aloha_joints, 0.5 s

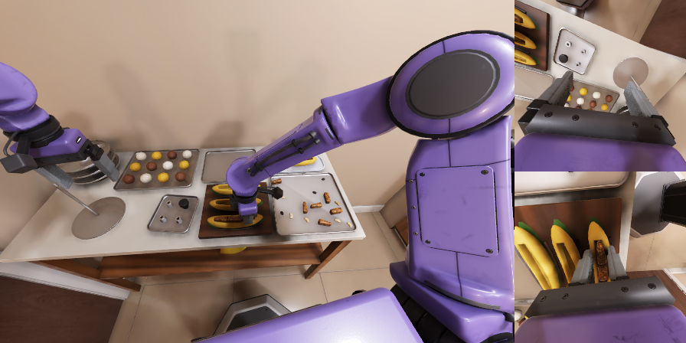R joints 142 5 39 116 -27 -50 -12, 400 -46 69, 0 1 -100, -100 4 0, 28. L joints 168 16 0 98 7 -84 27, 480 320 265, 0 0 -100, 0 100 0, 94. Torso joints 676. Base. Camera 127 -17 591, 65 -15 -74, -22 -98 0
[2.940, 0.287, 0.008, 1.716, 0.121, -1.461, 0.473, 1.00, 2.477, 0.095, 0.679, 2.017, -0.477, -0.870, -0.217, 0.30, 0.676, 0.000, 0.000, 0.000]

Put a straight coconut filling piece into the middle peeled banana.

[2.941, 0.285, 0.009, 1.717, 0.122, -1.462, 0.475, 1.00, 2.575, 0.277, 0.548, 2.166, -0.549, -0.858, -0.312, 0.30, 0.676, 0.000, 0.000, 0.000]
